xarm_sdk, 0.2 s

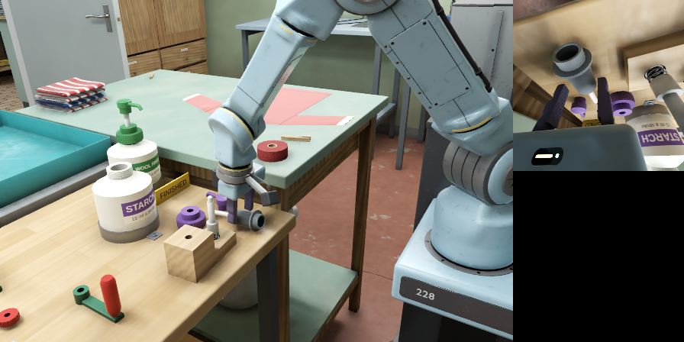R 260 -404 31, 0 -11 -99, 100 0 0, 47. Base. Camera 844 51 475, -75 -51 -43, -55 84 -4
arm.set_servo_cartesian([259.9, -404.1, 31.2, -179.8, 6.2, 90.1])
arm.set_gripper_position(553)
base.move(0.0, 0.0, 0.0)

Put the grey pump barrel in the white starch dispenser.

arm.set_servo_cartesian([262.3, -387.8, 53.5, -177.5, 9.3, 90.9])
